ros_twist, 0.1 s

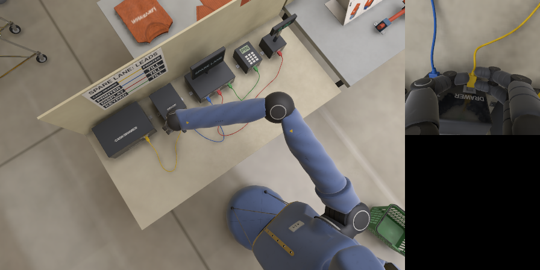R 949 10 42, 13 2 -99, 4 100 2, 8, tips 0 -17 159, 15 12 159, -15 15 160. Base. Camera 633 99 1339, 12 -12 -99, -69 -72 1

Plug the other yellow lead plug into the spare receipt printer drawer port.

twist: {linear: {x: 0.000, y: 0.000, z: 0.000}, angular: {x: 0.00, y: 0.00, z: 0.00}}
gripper: {position: 0.000}
thumb: {thumb_x: 0.000, thumb_y: 0.000, thumb_z: 0.000}
index: {index_x: 0.000, index_y: 0.000, index_z: 0.000}
middle: {middle_x: 0.000, middle_y: 0.000, middle_z: 0.000}
cmd_vel: {linear: {x: 0.000, y: 0.000}, angular: {z: 0.00}}
